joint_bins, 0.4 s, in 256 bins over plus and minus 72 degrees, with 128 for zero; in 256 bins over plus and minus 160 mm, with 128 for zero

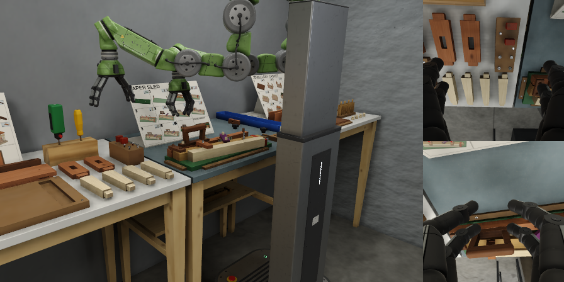R joints -49 19 55 31 135 136 -83, 408 210 158, -11 3 -99, -14 -99 -1, 38, tips 18 -27 146, 18 27 146, -18 27 147, -18 -27 147. L joints 45 2 80 36 74 -163 118, 411 529 242, 0 0 -100, 0 -100 0, 126, tips 18 74 147, 18 -74 147, -18 -74 147, -18 74 147. Torso joints 816. Base. Camera -732 1099 436, 70 -66 -27, -69 -73 1

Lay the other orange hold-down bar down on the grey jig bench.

128 128 128 128 128 128 128 76 128 128 128 128 128 128 128 128 128 128 128 128 128 128 128 128 128 128 128 255 128 128 128 128 128 128 128 128 128 128 128 128 128 141 125 128
